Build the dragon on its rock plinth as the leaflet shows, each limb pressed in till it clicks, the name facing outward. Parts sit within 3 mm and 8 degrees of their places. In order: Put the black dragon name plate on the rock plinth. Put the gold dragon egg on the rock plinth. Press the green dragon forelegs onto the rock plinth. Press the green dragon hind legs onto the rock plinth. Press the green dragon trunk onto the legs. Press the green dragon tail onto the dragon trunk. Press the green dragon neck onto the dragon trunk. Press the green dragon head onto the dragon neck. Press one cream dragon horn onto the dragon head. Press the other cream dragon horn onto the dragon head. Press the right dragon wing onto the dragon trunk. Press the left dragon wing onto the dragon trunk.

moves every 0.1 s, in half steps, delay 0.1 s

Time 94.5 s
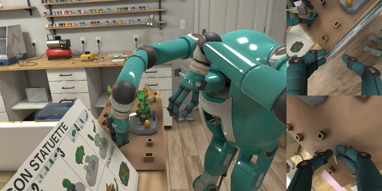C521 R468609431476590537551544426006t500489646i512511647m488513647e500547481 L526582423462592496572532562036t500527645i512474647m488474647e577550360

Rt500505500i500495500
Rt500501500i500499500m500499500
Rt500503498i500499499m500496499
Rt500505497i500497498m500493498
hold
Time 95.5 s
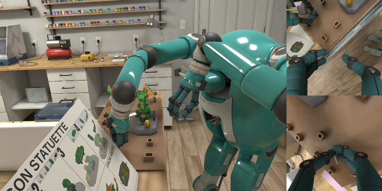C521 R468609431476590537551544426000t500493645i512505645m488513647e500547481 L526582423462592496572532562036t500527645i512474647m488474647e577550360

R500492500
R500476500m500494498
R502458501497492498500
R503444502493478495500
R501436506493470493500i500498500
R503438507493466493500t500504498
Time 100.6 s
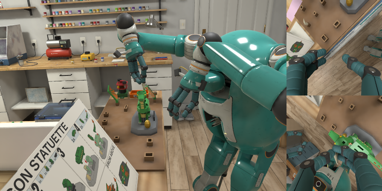C521 R494565467524590464448543574000t500494645i512504645m488513647e482540558 L526582423462592496572532562036t500527645i512474647m488474647e577550360

Rm500492497
hold
hold
R498504499494494498500
R497508498491488496500
R497510498
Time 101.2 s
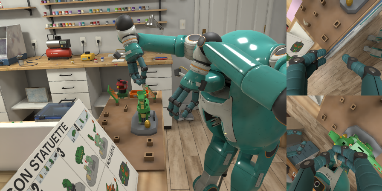C521 R494566467525589462446546570000t500493645i512504645m488513647e482540558 L526582423462592496572532562036t500527645i512474647m488474647e577550360

R500508497
R501510498
R502512501
R502510501
R500506500
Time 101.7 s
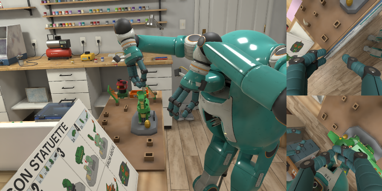C521 R494569467527588462444547569000t500493645i512504645m488513647e482543559 L526582423462592496572532562036t500527645i512474647m488474647e577550360

hold
hold
hold
R499502502497500500500t500508497i500496499m500490496e503496510
R499506502496500502500t500510495i500494498m500488495
R500506500t500511495
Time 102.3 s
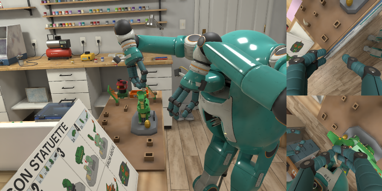C521 R494570467527588461444547568000t500494645i512504645m488513647e482543560 L526582423462592496572532562036t500527645i512474647m488474647e577550360

R500506500i500494497m500487494
R500510500
R500516500i500494497m500487494
R500520500498502499500t500513494i500493497m500486494
R498524499t500514493
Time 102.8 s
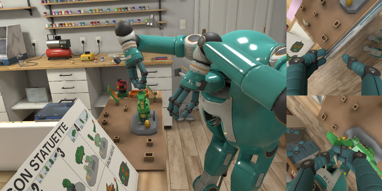C521 R494571467526588460444548568000t500494645i512502644m488512646e483543561 L526582423462592496572532562036t500527645i512474647m488474647e577550360

hold
R500518497t500516492i500494497m500488496
R500508497
R498500499
R498496499
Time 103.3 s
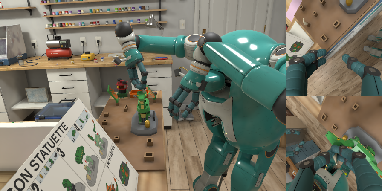C521 R494571467526587459445548568000t500493645i512500644m488512646e483544561 L526582423462592496572532562036t500527645i512474647m488474647e577550360

R500494500
Rt500514493m500485494
hold
hold
R501498498500500503500t500507497i500497498m500492497
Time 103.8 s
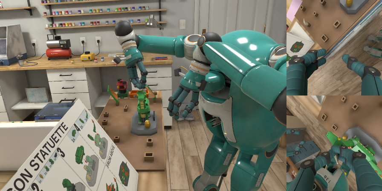C521 R493570467526588459445548568000t500495645i512501644m488513647e483543561 L526582423462592496572532562036t500527645i512474647m488474647e577550360

R501500498502502504500t500501500i500499500m500499500
Rt500499500i500501500m500502500
R499496502t500497500i500503500m500503500
R495482514t500496500i500504500m500504500
R489466526500500503500t500491500i500511501m500507500
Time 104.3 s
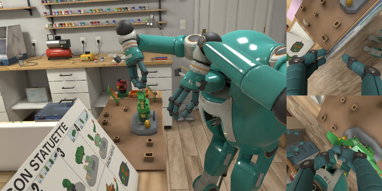C521 R493570467524588460445547569000t500492645i512503645m488516647e483542561 L526582423462592496572532562036t500527645i512474647m488474647e577550360

R485466524501504516500t500485500i500517501m500512499
R486476510505508528500t500487500i500516501m500507499
R482496487506510533500m500502500
R477514464506510533500i500505501
R469532444505510531500
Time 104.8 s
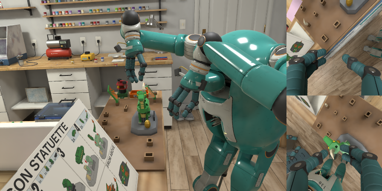C521 R489564469503592462441532574029t500477645i512522646m488525647e484536562 L526582423462592496572532562036t500527645i512474647m488474647e577550360

R463544427503510527500m500499500
R461550421501508520500i500501500
R462552419500506514500
R463554420499506509500
R462556422499506504500
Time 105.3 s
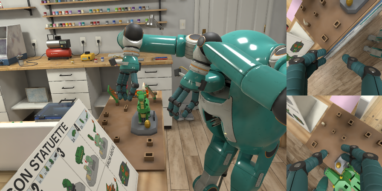C521 R478577449483592465441519579030t500476645i512523647m488524647e480540543 L526582423462592496572532562036t500527645i512474647m488474647e577550360

R461558421500504497500
R462558419499502492500
R465562421497502483500
R469564426496502478500
R478562441497500480500
